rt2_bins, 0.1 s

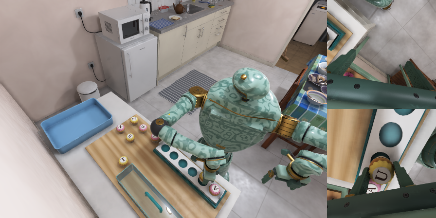R 435 -53 905, 0 0 -100, -97 -24 0, 52. L 382 243 1023, 0 0 -100, -21 98 0, 110. Base. Camera 860 -144 1770, -64 -25 -72, -41 91 5

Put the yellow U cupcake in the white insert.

0 128 128 128 128 128 128 136 128 128 128 128 128 128 0 128 128 128
